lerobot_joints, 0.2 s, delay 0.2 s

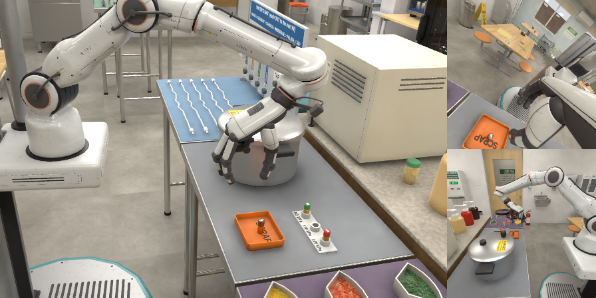R joints 20 43 67 -61 131 111, 559 -261 177, 1 0 -100, -100 -4 -1, 65, tips 21 23 177, 34 109 178, 9 110 178, -14 57 94, -30 56 84. Torso joints 521. Base. Camera 333 -1186 735, 15 87 -46, 99 -15 5
{"j1.pos": 20.5, "j2.pos": 43.1, "j3.pos": 66.8, "j4.pos": -61.1, "j5.pos": 130.7, "j6.pos": 110.7, "grip.pos": 48, "thumb_x.pos": 21.1, "thumb_y.pos": 23.3, "thumb_z.pos": 176.8, "index_x.pos": 34.0, "index_y.pos": 109.1, "index_z.pos": 178.1, "middle_x.pos": 8.8, "middle_y.pos": 109.6, "middle_z.pos": 177.8, "ring_x.pos": -13.9, "ring_y.pos": 56.9, "ring_z.pos": 94.0, "little_x.pos": -30.2, "little_y.pos": 55.9, "little_z.pos": 84.0, "t1.pos": 521.3, "forward.pos": 0.0, "left.pos": 0.0, "turn_left.pos": 0.0}

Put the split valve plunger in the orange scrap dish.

{"done": true}
